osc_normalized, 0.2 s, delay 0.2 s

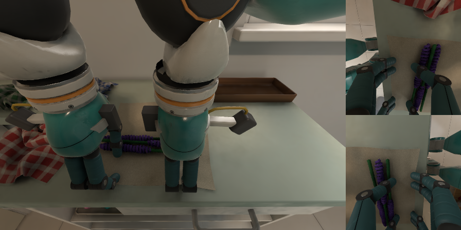R 307 -11 823, 2 0 -100, -100 1 -2, 29, tips 0 -24 145, 12 23 146, -12 23 147. L 310 112 823, 0 0 -100, 100 -1 0, 31, tips 0 25 145, 12 -23 146, -12 -23 146. Base. Head 0 42. Camera 192 0 1049, 74 0 -67, 0 -100 0

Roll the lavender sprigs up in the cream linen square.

[0.000, 0.000, 0.000, 0.000, 0.000, 0.000, 0.53, 0.000, 0.000, 0.000, 0.000, 0.000, 0.000, 0.000, 0.000, 0.000, 0.002, 0.000, -0.006, 0.000, 0.000, 0.000, 0.50, 0.000, 0.000, 0.000, 0.000, 0.000, 0.000, 0.000, 0.000, 0.000, 0.000, 0.000, 0.000, 0.000, 0.000]
